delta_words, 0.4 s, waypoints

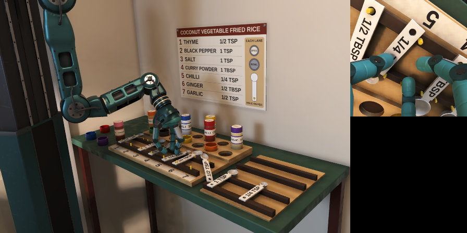R -48 424 1041, 3 100 -1, -69 3 72, 30, tips 0 -31 152, 17 10 152, -17 10 152. Base. Camera 479, -2 28 96, 100 7 0

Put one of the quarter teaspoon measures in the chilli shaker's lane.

R right 7 down 5 near 12 tipaway 1 cw 10 tipleft 2t500500500i500500499m500500500 B500500501
